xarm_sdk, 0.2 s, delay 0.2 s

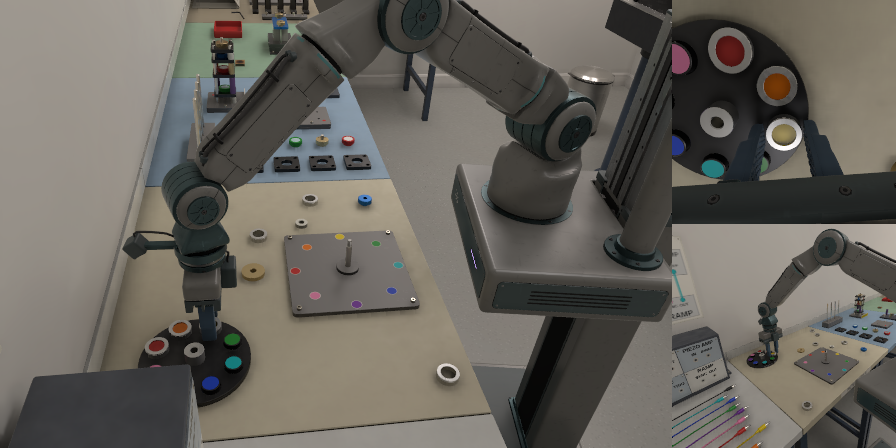R 592 289 876, 0 1 -100, 17 -98 -1, 35. Base. Camera 414 880 1490, 0 -81 -58, -100 -3 5
arm.set_servo_cartesian([591.8, 289.3, 875.8, -179.6, 0.1, 10.0])
arm.set_gripper_position(273)
base.move(0.0, 0.0, 0.0)

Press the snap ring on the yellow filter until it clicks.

arm.set_servo_cartesian([591.0, 288.9, 890.0, -179.6, 0.0, 10.0])
